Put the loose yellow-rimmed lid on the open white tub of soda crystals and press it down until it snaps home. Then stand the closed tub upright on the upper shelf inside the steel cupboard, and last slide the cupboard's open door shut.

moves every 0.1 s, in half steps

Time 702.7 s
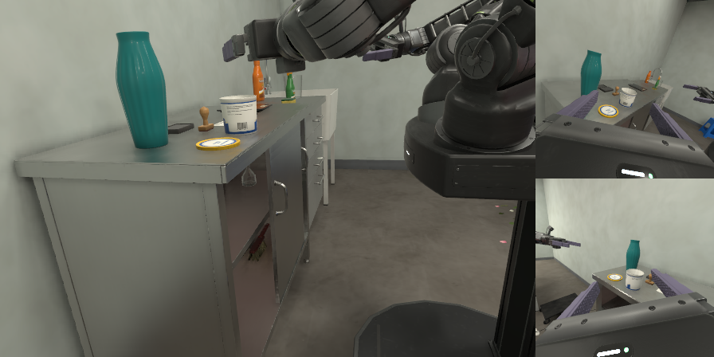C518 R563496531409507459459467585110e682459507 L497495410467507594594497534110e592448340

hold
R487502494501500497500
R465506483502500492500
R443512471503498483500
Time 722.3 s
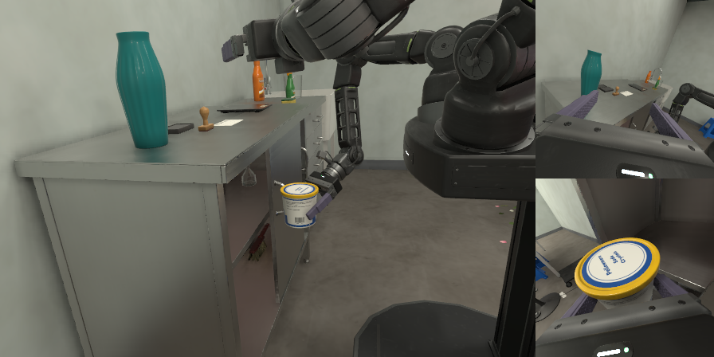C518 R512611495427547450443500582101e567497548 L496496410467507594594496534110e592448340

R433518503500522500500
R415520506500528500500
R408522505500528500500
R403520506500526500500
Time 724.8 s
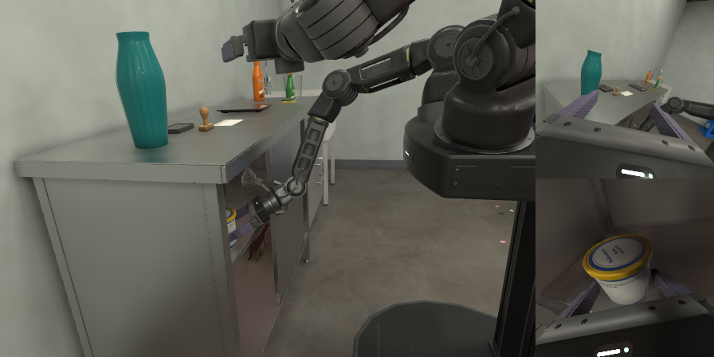C518 R458627500413547486483500599110e554521528 L496496410467507594594496533110e592448340

R597480513500504500460
R600482511500506500460
R601484505500510500500
R603486500499512498460
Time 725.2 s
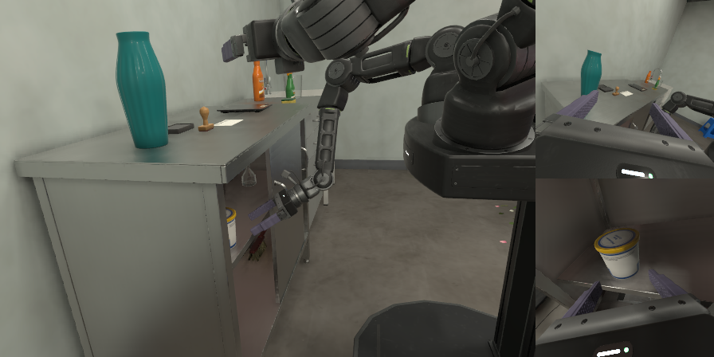C518 R480623503413548490489500599095e558513537 L496496410467507594594496533110e592448340

R602490498499516498460
R599490502500520500460e526512528
R594490527500520500461e555522555
R581490554500520500500e584528574
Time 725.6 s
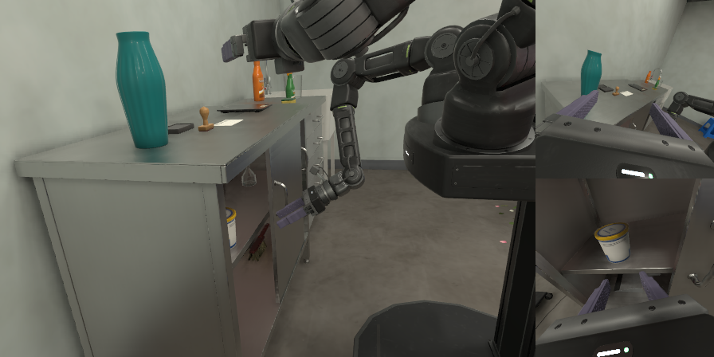C518 R501621505413549502502500600059e565514545 L496496410467507594594496533110e592448340

R560490578498520501500e601520577
R544490593500518500500e592502564
R538492597500516500500e567484544
R531490595500514500500
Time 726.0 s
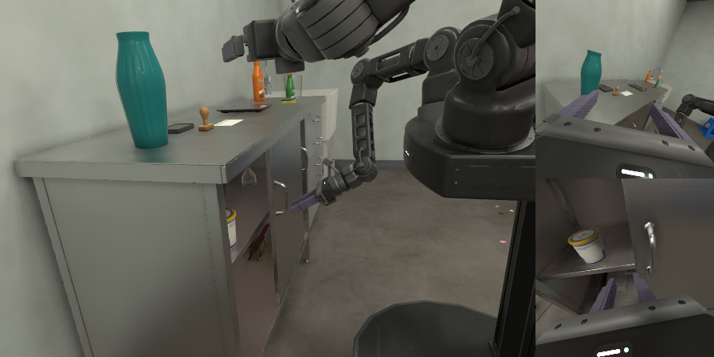C518 R512619524414549514516500599038e584515559 L496496410467507594594496533110e592448340

R514492579500512500500
R492494560500508500500
R470496539500506500500
R458498520
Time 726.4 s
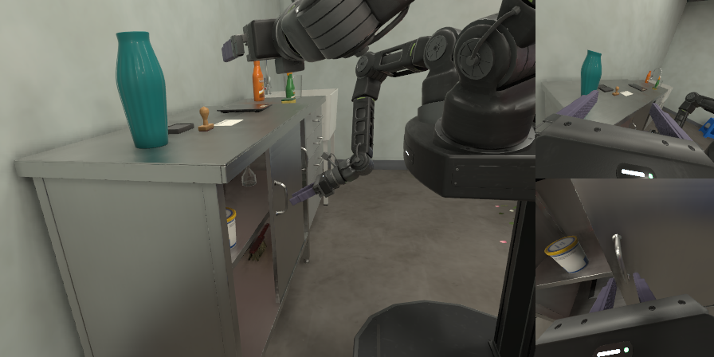C518 R511618538416550520523500597038e587510561 L496496410467507594594496534110e592448340

R459500510
R467500508
R481498503
hold
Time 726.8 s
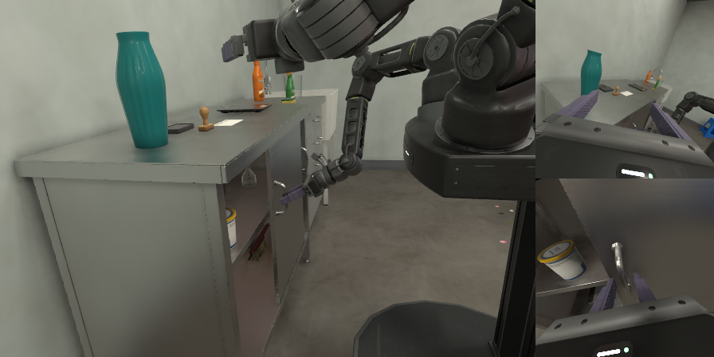C518 R504618540416550520524500597038e584510559 L496496410467507594594496534110e592448340

hold
hold
R498498487
R493498471500498500500
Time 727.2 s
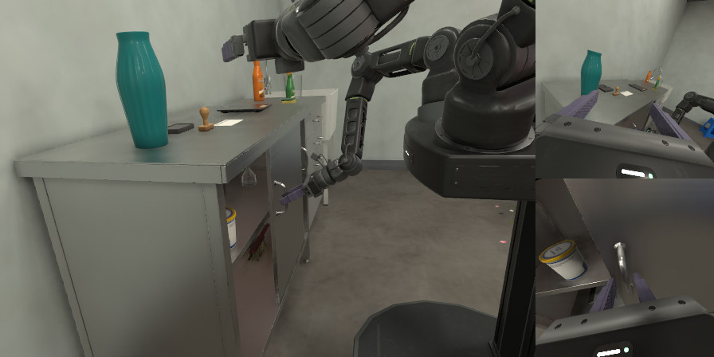C518 R503618538416550520523500597038e583510559 L496496410467507594594496534110e592448340

R489498457500494500500
R485498445500488500500
R478498412498478501500
R473498393500474500500e470512479
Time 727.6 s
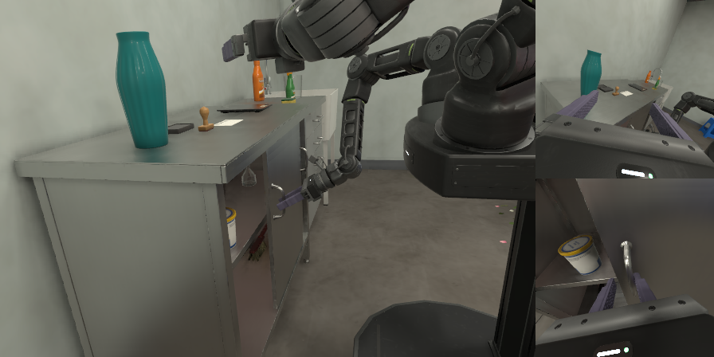C518 R500618525414550512513500599039e579512557 L496496410467507594594496534110e592448340

R469498384500470500500
R470498381500468500500
R470498381500468500500
R470498381497468499500
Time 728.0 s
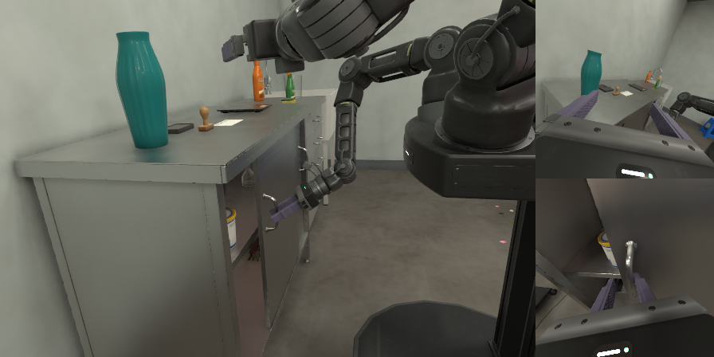C518 R493618501414550492491500600039e571514550 L496496410467507594594496534110e592448340

R471498380497466499500
R473498379500466500500e463510462
R474496381500468500500
R475496382500468500500
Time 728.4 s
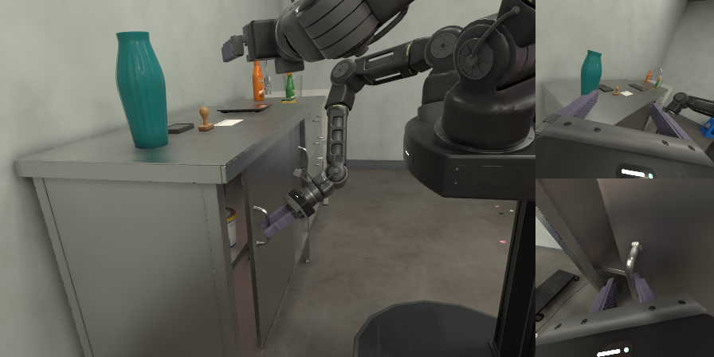C518 R487618477418550472468500595039e563515542 L496496410467507594594496534110e592448340

R477496381500468500500
R479496384500470500500
R484496398500476500500
R486496413500484500500
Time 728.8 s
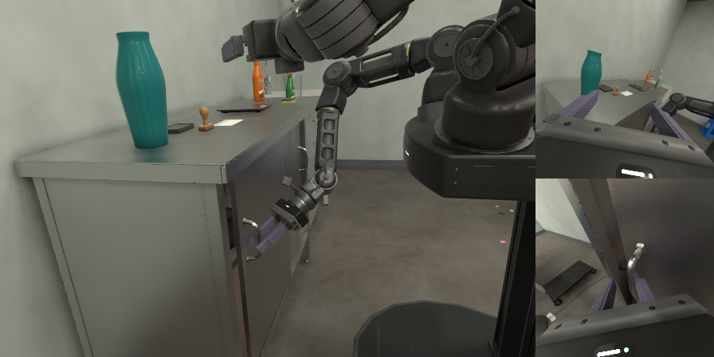C518 R482618455425550458451500587039e555516531 L496496410467507594594496534110e592448340

R488496431e479510461
R492496443e485514467
R494496454e487510470
R496496462e487508470
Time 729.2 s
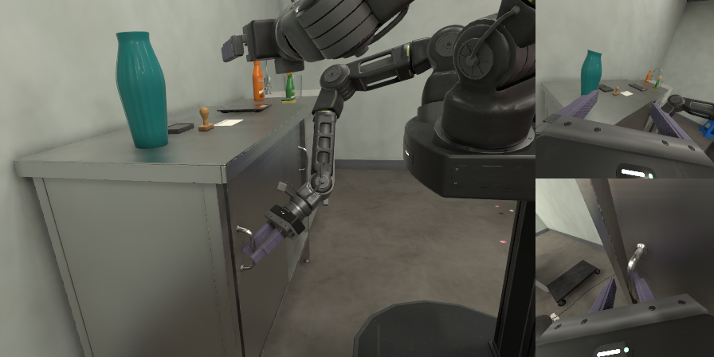C518 R479618445425550457450500587039e552519524 L496496410467507594594496534110e592448340

R499496469
R501496476
R501496476
R501496476
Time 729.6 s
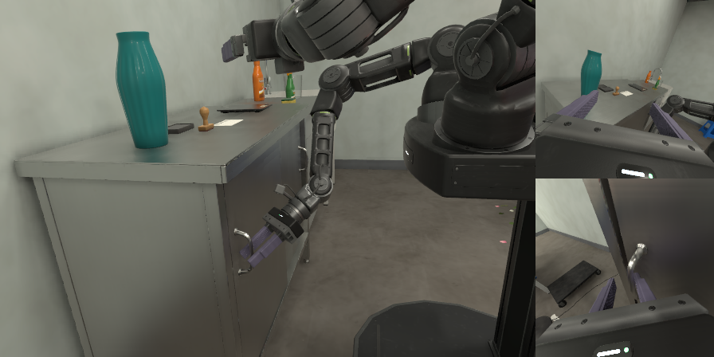C518 R478618441425550457450500587039e550519521 L496496410467507594594496534110e592448340

R502496477
R503496479
R503496483
hold
hold
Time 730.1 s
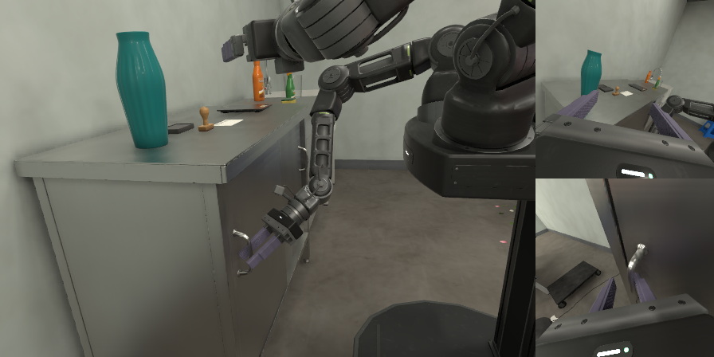C518 R477618439425550457450500587039e549519519 L496496410467507594594496533110e592448340

R508498497
R511498510
R519498521
R523494531
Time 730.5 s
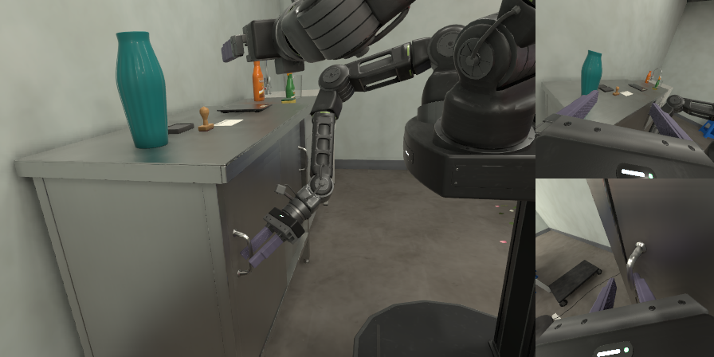C518 R479618441426550456449500586038e550519521 L496496409467507594594496534110e592448340

R537490538 L502498503
R552490540500500500532
R548490533
R537490524
